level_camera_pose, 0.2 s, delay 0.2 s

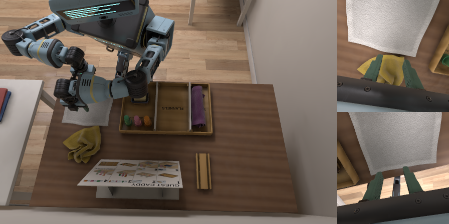R -423 1009 617, 0 100 1, -100 0 6, 44. L -436 1004 442, 0 100 0, 100 0 -5, 44. Base. Camera 1157, 1 92 39, 100 -1 0
R394752404500600501400500506044 L391751361500600500600500495044 B500500500

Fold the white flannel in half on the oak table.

R394752404500600501400499506044 L391751360500600500600500495044 B502478491
